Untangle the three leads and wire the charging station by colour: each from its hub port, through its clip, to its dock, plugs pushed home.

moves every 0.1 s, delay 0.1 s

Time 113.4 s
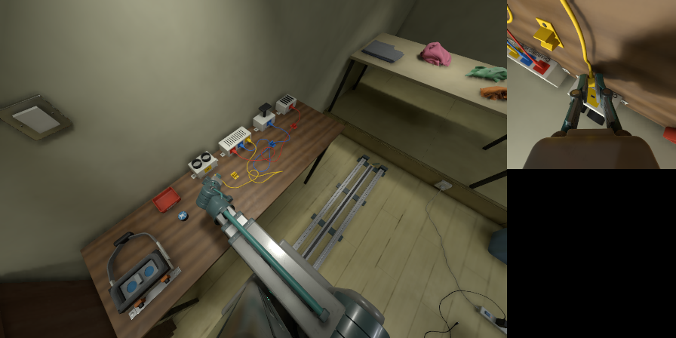C558 R455683352492568573437553443012e477639294

R500496500484500501500
R500493501474501503500
R499490500468501505500
R498490500464502508500
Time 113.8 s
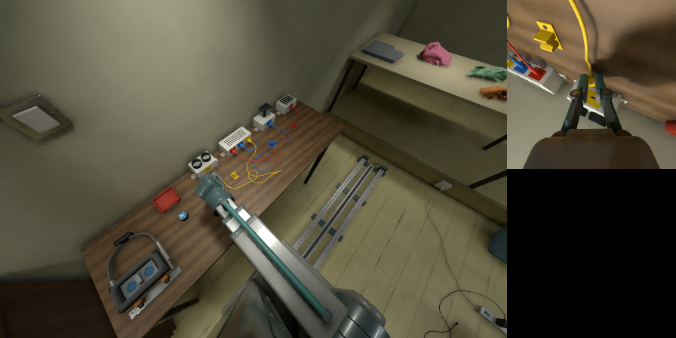C558 R455681353492581558436540435012e477634299

R496490500465502509500
R494491503471503509500
R491493506479503507500
R488496511488502504500
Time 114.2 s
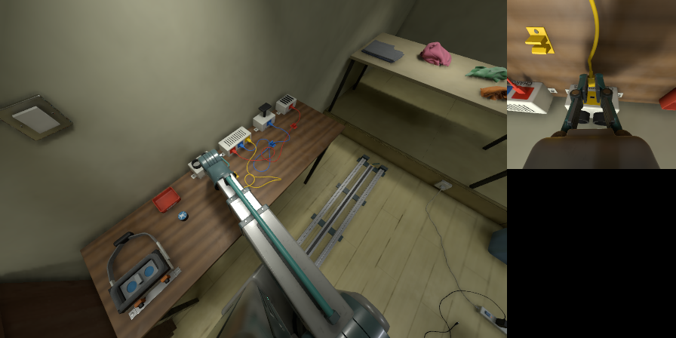C558 R454678353484596524432507427012e478623317

R485500514
R488501512
hold
hold
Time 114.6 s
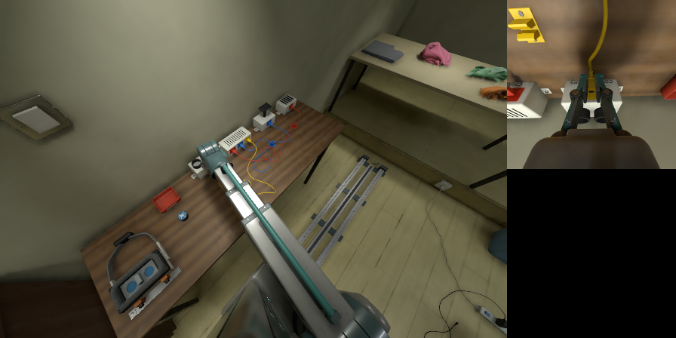C558 R449677357482597517431500428012e474622327

hold
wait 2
R498500504
R496500507
R493500509
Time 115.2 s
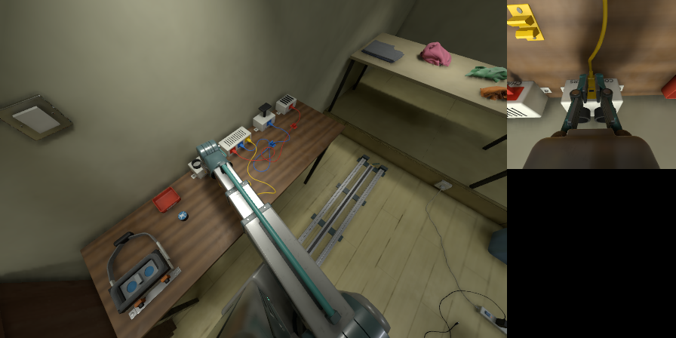C558 R449677358482597517431500428012e474622327

R493500508
R492500507
R492501507
R491501509
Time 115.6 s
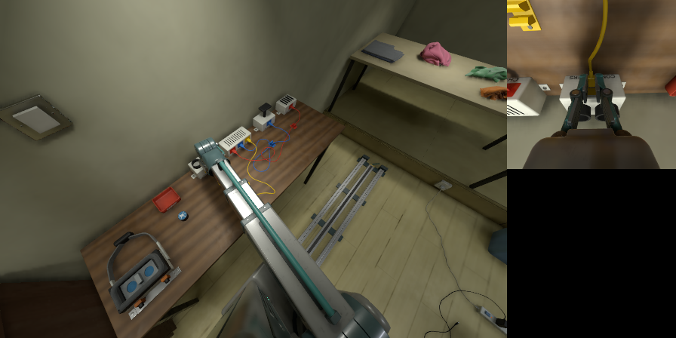C558 R447677360483597517431500428012e471622330

R490502510
hold
hold
R495502505
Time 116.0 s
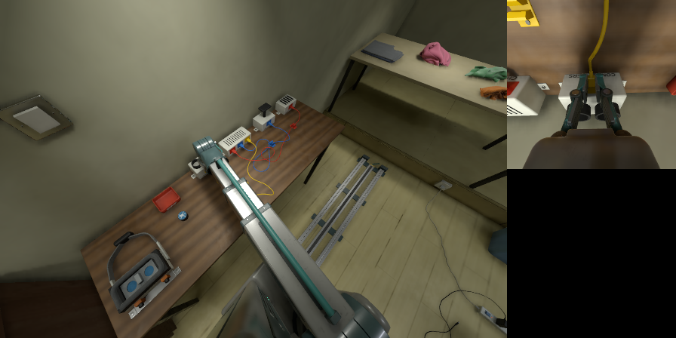C557 R446677361484597516431500428012e469622332

R497502503
R500502501
R501502499
R502502498
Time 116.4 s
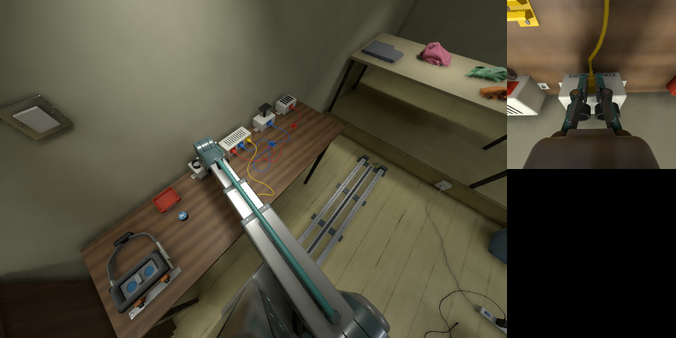C558 R446677361483597517431500428012e470622331

hold
hold
R500500500500500500500
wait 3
R500500500500500500510
hold
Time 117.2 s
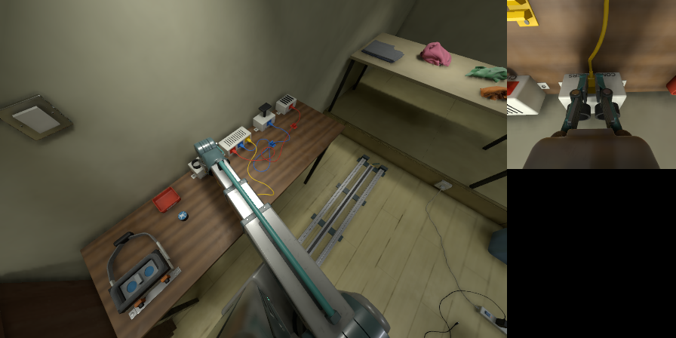C558 R446677361482597518431500428012e471622330

hold
hold
hold
hold
R501495499
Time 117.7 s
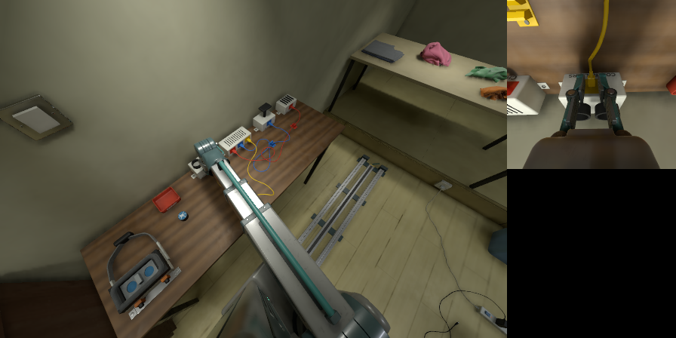C558 R446677361482597518431500428022e471622330

R504482496499500500500
R508471492498505499500
R514467488497516497500
R519472484495529496500
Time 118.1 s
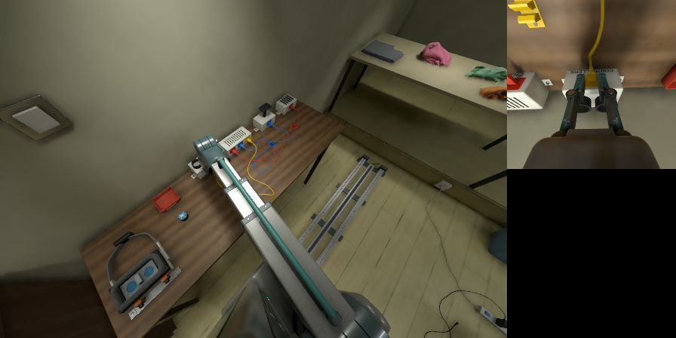C558 R448671359483597517429500430022e472618329

R523480481492540495500
R526487478490547496500
R527491477489550497500
R527494477489551498497
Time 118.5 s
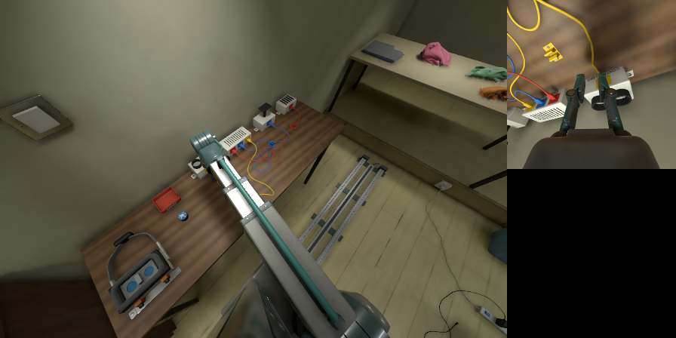C558 R456664353495599513405499469022e473610325

R527495478489551500497
R525498480490552501500
R522501483493552501500
R518504485496552501500
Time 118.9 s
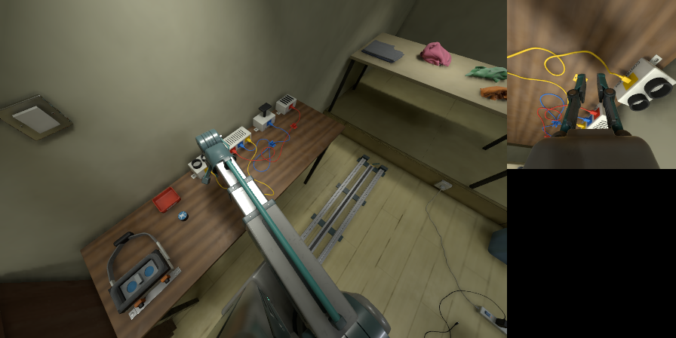C558 R465663345500600502404499530019e478608324

R517506487499552500500
R517507488500553500500
R517509489500553500500
R516509489500552500497
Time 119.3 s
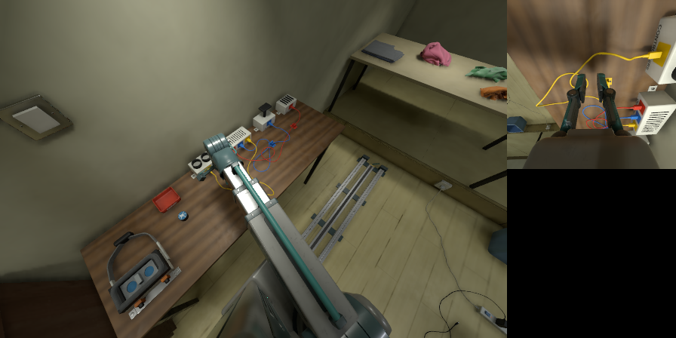C558 R471665341500600500440500580019e484609321

R515510489500550500500
R514508490500545500500
R511507493500536500500
R508505495500526500500
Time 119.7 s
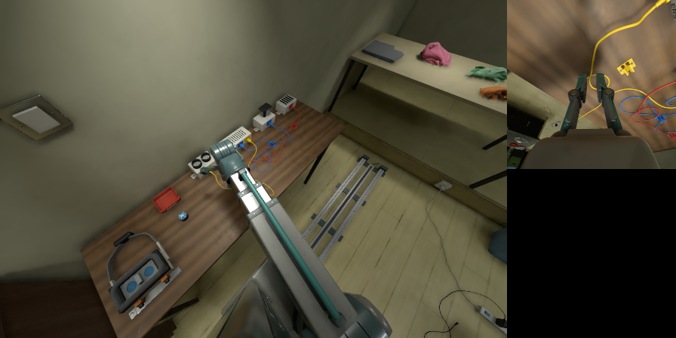C558 R476668337500600500492500600016e489612317

hold
R502501499500506500500
hold
hold
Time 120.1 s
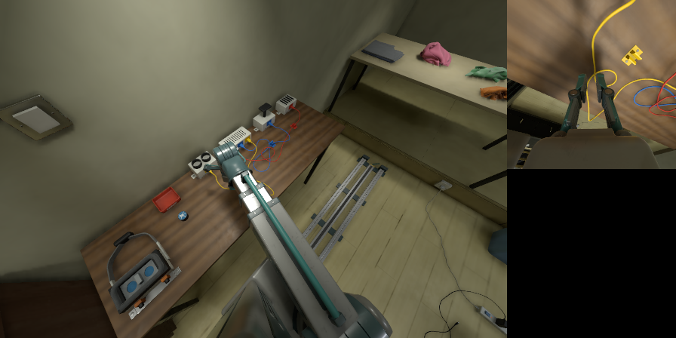C558 R478669336500600500510500600016e491613315

hold
R502513502500499500500
R504526504500498500500
R505536505500497500500
R504536505500497500500
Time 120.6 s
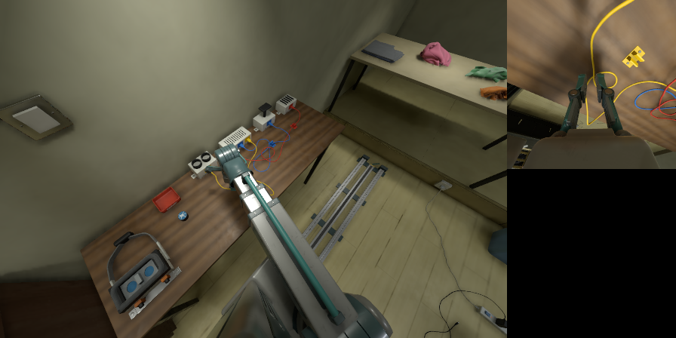C558 R479674337500600500509500600016e492616316

R503530503
R502523502
R501514500
R500507500
